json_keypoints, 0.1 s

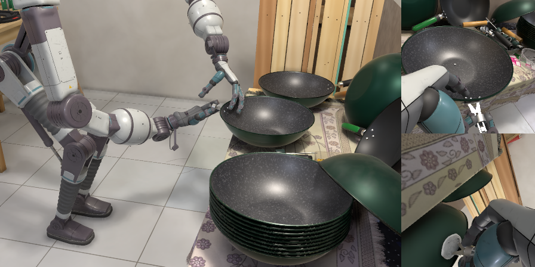R 618 92 633, 77 -31 56, 37 93 0, 17, tips 22 39 153, 30 75 154, 6 77 154. L 629 121 658, -30 -58 -76, -95 17 25, 119, tips 20 14 152, 31 -119 154, 5 -151 151. Base. Camera 923 -1478 1347, -20 87 -46, 97 23 2
{"right": {"points": [525.6, 128.8, 566.8, 611.6, 74.9, 633.5, 625.2, 109.3, 633.4], "thumb": [22.1, 38.7, 153.2], "index": [30.1, 75.1, 153.8], "middle": [5.6, 77.0, 154.4]}, "left": {"points": [665.3, 190.5, 748.3, 563.0, 132.3, 675.0, 695.5, 108.9, 640.4], "thumb": [20.1, 13.8, 151.7], "index": [31.4, -119.1, 154.4], "middle": [5.4, -151.4, 150.8]}, "base": [0.0, 0.0, 0.000]}

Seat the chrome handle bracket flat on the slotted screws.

{"right": {"points": [526.6, 128.9, 566.8, 615.3, 81.8, 633.5, 623.5, 102.4, 633.5], "thumb": [22.8, 54.1, 149.0], "index": [28.8, 67.8, 151.8], "middle": [6.6, 69.0, 151.4]}, "left": {"points": [663.6, 189.9, 749.5, 561.1, 131.7, 676.4, 693.6, 108.2, 641.5], "thumb": [19.6, 13.7, 151.3], "index": [32.4, -113.1, 156.4], "middle": [5.4, -151.1, 150.2]}, "base": [-0.1, 0.0, 0.000]}
